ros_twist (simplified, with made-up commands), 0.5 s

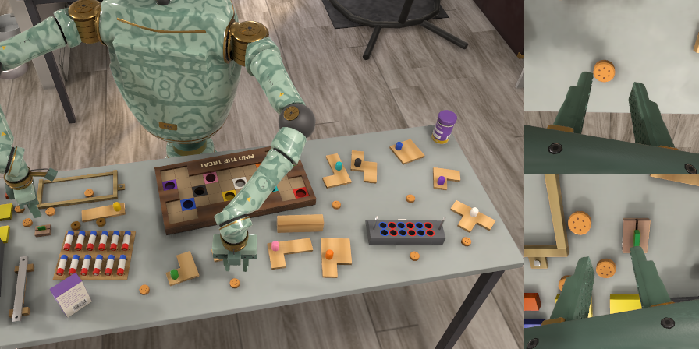R 491 -292 947, -1 0 -100, 81 59 -1, 36. L 545 321 942, 0 1 -100, -20 98 1, 36. Base. Camera 1260 546 2195, -63 -14 -76, -22 98 1

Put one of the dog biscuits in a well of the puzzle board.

right_twist: {linear: {x: 0.024, y: -0.096, z: -0.022}, angular: {x: 0.00, y: -0.01, z: -0.27}}
right_gripper: {position: 0.036}
left_twist: {linear: {x: 0.023, y: -0.004, z: -0.009}, angular: {x: 0.00, y: 0.00, z: 0.00}}
left_gripper: {position: 0.036}
cmd_vel: {linear: {x: 0.000, y: 0.000}, angular: {z: 0.000}}
